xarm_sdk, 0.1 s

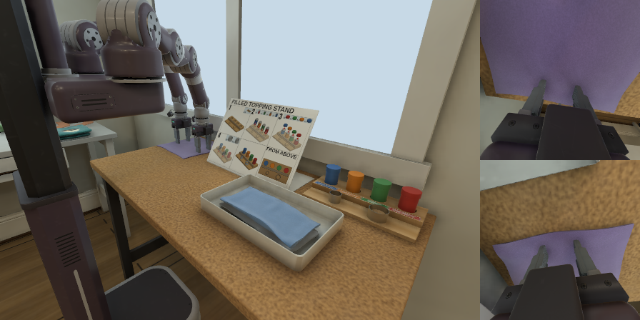R 477 134 16, 0 0 -100, -100 0 0, 53. L 482 325 16, 0 0 -100, -100 0 0, 55. Base. Camera -180 -762 393, 67 65 -37, 70 -71 2
right.set_servo_cartesian([476.6, 133.6, 16.1, -179.9, -0.3, -90.1])
right.set_gripper_position(475)
left.set_servo_cartesian([481.9, 325.3, 15.9, -179.9, 0.2, -90.0])
left.set_gripper_position(496)
base.move(0.0, 0.0, 0.0)

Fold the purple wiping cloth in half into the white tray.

right.set_servo_cartesian([475.7, 133.4, 14.0, -180.0, -0.2, -90.0])
right.set_gripper_position(448)
left.set_servo_cartesian([481.5, 325.1, 13.9, -179.8, 0.1, -90.0])
left.set_gripper_position(469)
base.move(0.3, 0.3, 0.0)
